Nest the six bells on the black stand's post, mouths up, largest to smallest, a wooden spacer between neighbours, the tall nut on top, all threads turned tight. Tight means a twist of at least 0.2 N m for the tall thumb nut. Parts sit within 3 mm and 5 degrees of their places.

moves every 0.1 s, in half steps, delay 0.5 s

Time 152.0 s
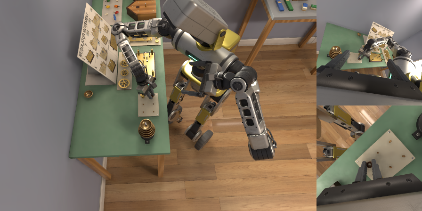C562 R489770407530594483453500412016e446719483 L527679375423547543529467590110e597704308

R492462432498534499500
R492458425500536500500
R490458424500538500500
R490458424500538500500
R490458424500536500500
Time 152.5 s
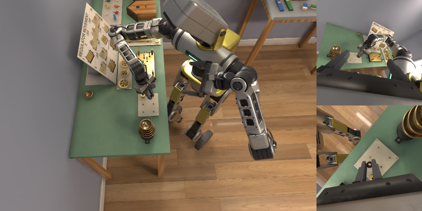C562 R488759398527594480440500420016e443717475 L527679375423547543529467590110e597704308

R491462429499534502500
R491468438499532502500
R493476454498534499500
R494482467498534499500
R493484460499530502500
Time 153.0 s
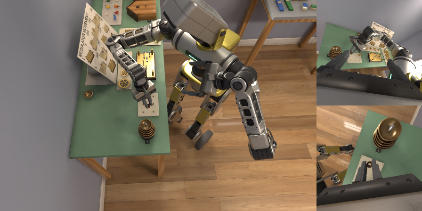C562 R486747377519594472416501445016e442716456 L527679375423547543529467590110e597704308

R492484447500526500500
R493490443500524500500
R494498452499520502500
R497502475499512502500
R499500493
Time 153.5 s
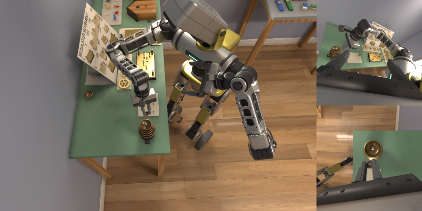C562 R484740363509594467403500474016e443713441 L527679375423547543529467590110e597704308

hold
hold
R500506500
R500514500501500498500
R499516502
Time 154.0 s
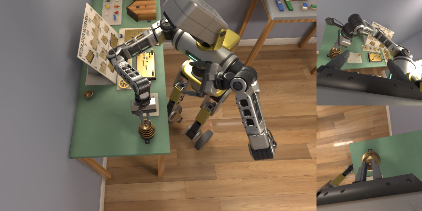C562 R482739352502594466400499492016e447711429 L527679375423547543529467590110e597704308

R499518502
R502528501
R500536500
R500530500
R500522500500500500510
R500512500500500500507
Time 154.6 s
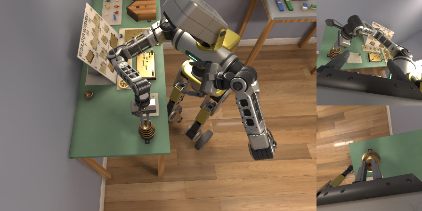C562 R482741352503594466400500492016e447712430 L527679375423547543529467590110e597704308

hold
R500502500
hold
hold
hold
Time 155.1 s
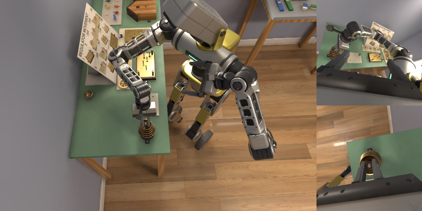C562 R482748352503594466400500491026e447716432 L527679375423547543529467590110e597704308

hold
R499476502
R497454503
R485452509500502500500
R474460515500508500540
R468474519499518502540
R467488521499528502530
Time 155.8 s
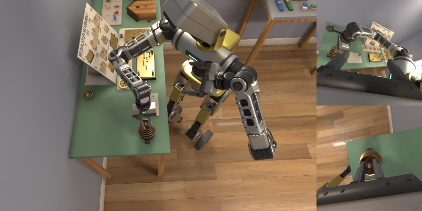C562 R482749352503594466400500492023e447716432 L527679375423547543529467590110e597704308

R458496528500532500500
R447496534500534500500
R435498542499534502500
R428502548499532502500
R431508547500530500500
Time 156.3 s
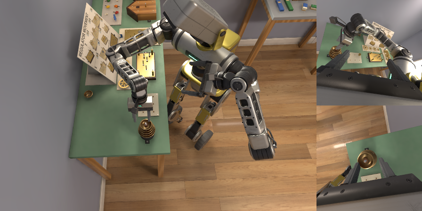C562 R477738355500594466400500499063e445711434 L527679375423547543529467590110e597704308

R439512542500528500500
R455512531499530502500
R467512523499532502500
R470512520501534503500
R467514521501534503500
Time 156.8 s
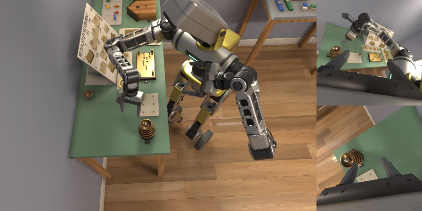C562 R462737365489594467405499530070e441710446 L527679375423547543529467590110e597704308

R461518527500534500500
R451522534500534500500
R448524537499534502500
R448524537499534502500
R450524536499534502500
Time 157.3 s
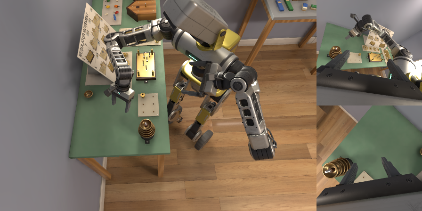C562 R449741374478593471418498557070e440711455 L527679375423547543529467590110e597704308

R450524536499534502500
R448526537499536502500
R448524537499536502500
R450524538500534500500
R450524538500534500500
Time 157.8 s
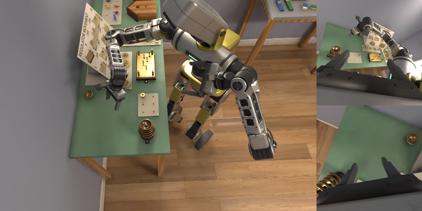C562 R436747383469593480441498580070e441713463 L527679375423547543529467590110e597704308

R449526539499536502500
R447524539499536502500
R450524538499534502500
R450524538499534502500
R450524538499536502500
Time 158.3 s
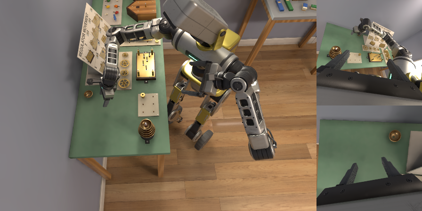C562 R422753393463593490471498596070e442714469 L527679375423547543529467590110e597704308

R452526538499536502500
R452526536499534502500
R452522536499534502500
R459520531499528502500
R468516524500522500500
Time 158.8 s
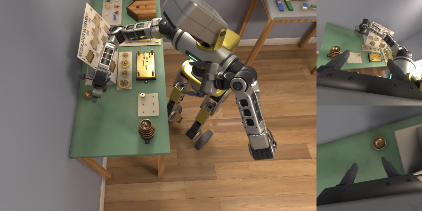C562 R408760404461592503504499600070e442715473 L527679375423547543529467590110e597704308

R484508513500512500500
hold
R500500500
hold
R500504500
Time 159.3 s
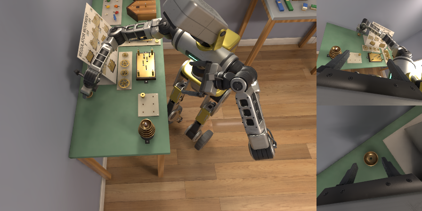C562 R395767414463592514536500593070e443717472 L527679375423547543529467590110e597704308

R500518500
R502532501
R503538499
R501534498
R500520500
hold
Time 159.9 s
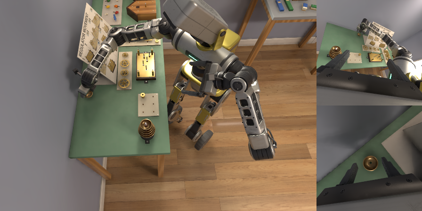C562 R393768415464592516541500591070e443717472 L527679375423547543529467590110e597704308

R500500500
R500500500500502500469
hold
hold
hold
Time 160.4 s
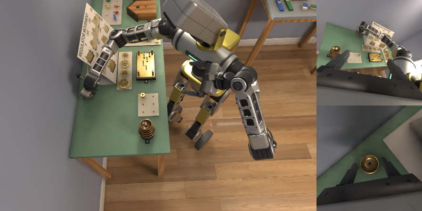C562 R393777415464592516541500591070e444720471 L527679375423547543529467590110e597704308

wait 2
R500474500
R503452497
R515446489500498500500
R527454481500494500500
R528470479500484500500
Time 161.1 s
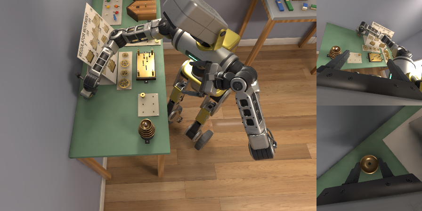C562 R393777415464592517542500591050e444720471 L527679375423547543529467590110e597704308

R528484479500472500500
R538486470500466500500e498488510
R551482461500464500500
R557478457500462500500
R557480457501462498500
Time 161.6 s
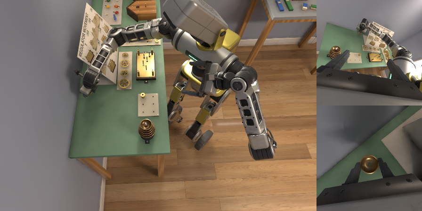C562 R396766413463592516539500592050e443717471 L527679375423547543529467590110e597704308

R557480457501464498500
R560480456500464500500
R560480456500464500500
R559480457500464500500
R559480457500464500500
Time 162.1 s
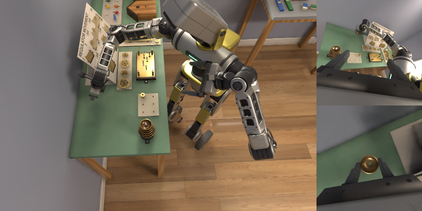C562 R408761404460592503509500600050e442715473 L527679375423547543529467590110e597704308

R559478457500462500500
R560478456498462499500
R560480456498464499500
R559480457501464498500
R559478457500464500500
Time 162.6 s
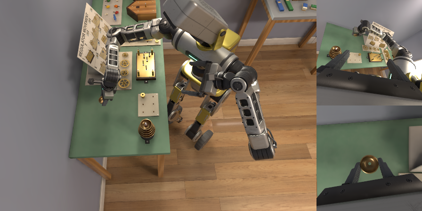C562 R424755392461592490474500597050e442715469 L527679375423547543529467590110e597704308

R562478456500462500500
R561478458500462500500
R561480458500464500500
R561480458500464500500
R561478458500464500500
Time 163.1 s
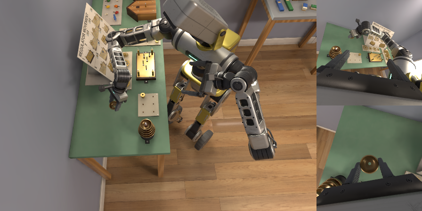C562 R441750380468592477442500581050e441715461 L527679375423547543529467590110e597704308

R560480460499464497500
R545484469498464499500
R531490478500466500500
R526492485500468500500
R527492483500470500500
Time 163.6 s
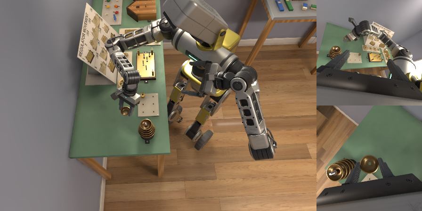C562 R458744368477592467417499556050e442714449 L527679375423547543529467590110e597704308

R539492475500468500500
R551494467500466500500
R550498469500466500500
R539502475498470499500
R522502488498482499500
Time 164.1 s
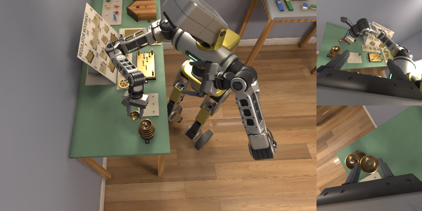C562 R470740360490592461403500525050e443713442 L527679375423547543529467590110e597704308

hold
hold
hold
hold
R500506500
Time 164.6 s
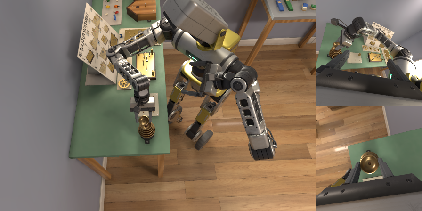C562 R481739353502592460400500494050e446713433 L527679375423547543529467590110e597704308

R499514502
R499518502
R500518500
R500520500
R500520500502500501511
R500512500
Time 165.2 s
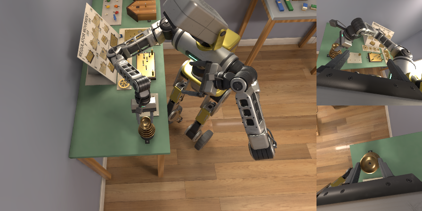C562 R482740352503592460400500492050e446713433 L527679375423547543529467590110e597704308

hold
hold
hold
hold
R500480506
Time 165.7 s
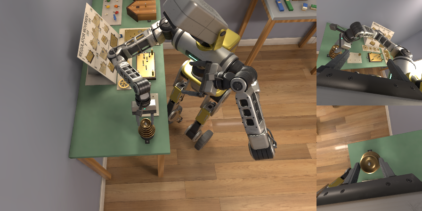C562 R482745352503592461400500492062e446716434 L527679375423547543529467590110e597704308

R499462513500498500500
R498468521501486503500
R499488528505474504500
R496506542507472505500
R494516552506472507477
R496520552506472507500
R496520546506472507500
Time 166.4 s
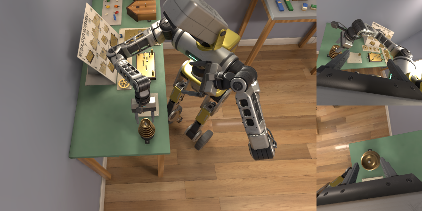C562 R482740354503592461400499490061e446714435 L527679375423547543529467590110e597704308

R495516537506470507500
R498514532508466508500
R497514529508464508500
R498514532508464508500
R497518538508464508500
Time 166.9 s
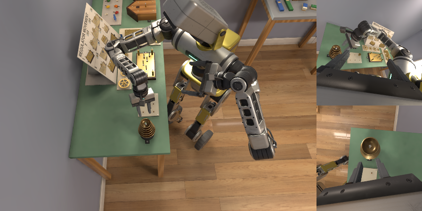C562 R481743367508594467407495464038e443713444 L527679375423547543529467590110e597704308

R496520542508464508500
R495522543508466508500
R494522545508466508500
R493522547508464508500
R494522545505464509500
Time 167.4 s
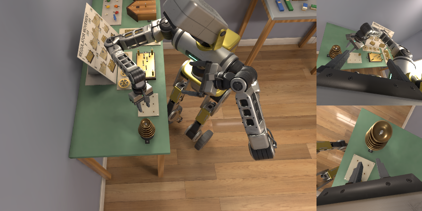C562 R480747376510597476425492435038e441712450 L527679375423547543529467590110e597704308

R494522545505464509500
R494520545508464508500
R492520544508464508500
R493522543508464508500
R494522545508464508500
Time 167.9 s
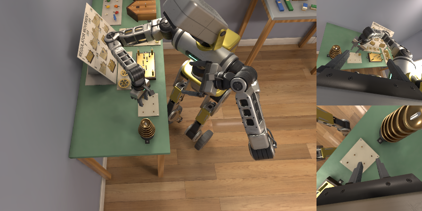C562 R478753388509599486452492413038e441712458 L527679375423547543529467590110e597704308

R492522544507466509500
R494520541508468508500
R494516534506472507500
R496508520503484503500
R500502506
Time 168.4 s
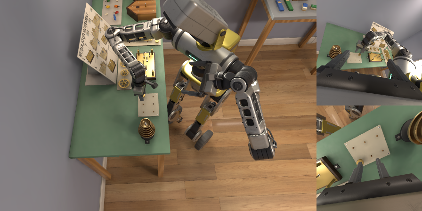C562 R477759401505600495485495401038e441712466 L527679375423547543529467590110e597704308

hold
hold
R500518500
R500534500
R500540500e503508499
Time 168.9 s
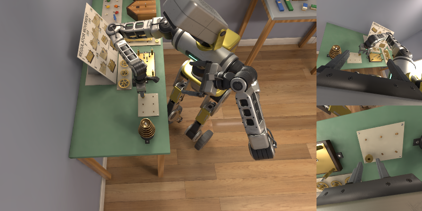C562 R475763409500600500509500400038e441711473 L527679375423547543529467590110e597704308

R500534500
R499520497
R500506500
hold
R500500500500500500470
hold
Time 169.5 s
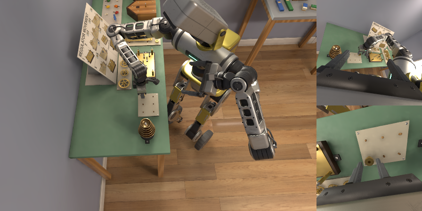C562 R475769409500600500508500400038e442713473 L527679375423547543529467590110e597704308

hold
hold
hold
hold
R500476500
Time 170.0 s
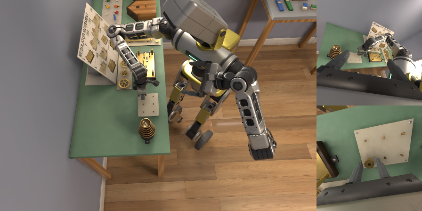C562 R475772409500600500508500400037e442714473 L527679375423547543529467590110e597704308

R502452496
R502444486
R502448475500496500500
R502466475500482500500
R501482481500470500500
R503484477500466500500
R505480467500464500500
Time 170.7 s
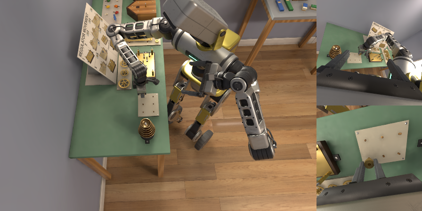C562 R475767409500600500508500400026e441712473 L527679375423547543529467590110e597704308

R506476459500464500500
R506476459500466500500
R504476460500466500500
R504476458500464500500
R504476458499464502500
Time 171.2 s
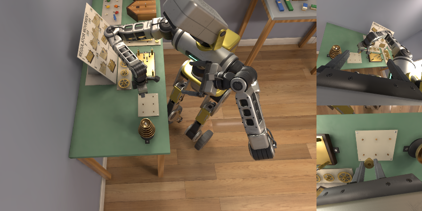C562 R476758403500600500527500404026e440709465 L527679375423547543529467590110e597704308

R506476459500466500500
R504476458500466500500
R504474458500464500500
R506474459500464500500
R504476458498464499500e506470466
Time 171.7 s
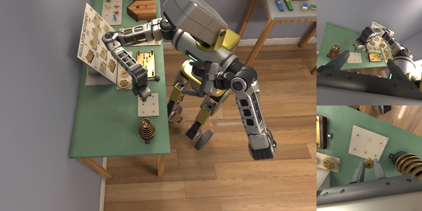C562 R477751391500600500558500419026e440707452 L527679375423547543529467590110e597704308

R504476458498464499500e508460464
R505476461500464500500e511470463
R504482469500466500500e510484470
R502488479500466500500e506490481
R500490485497466501500
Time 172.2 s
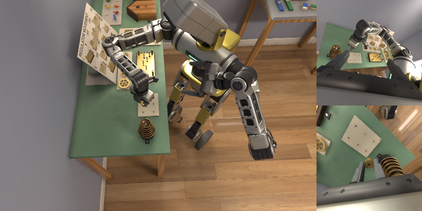C562 R479744380500600500582500443026e441703440 L527679375423547543529467590110e597704308

R502490484497466501500
R503488471500466500500
R504488458502466501500
R506490450500466500500
R506494448500466500500
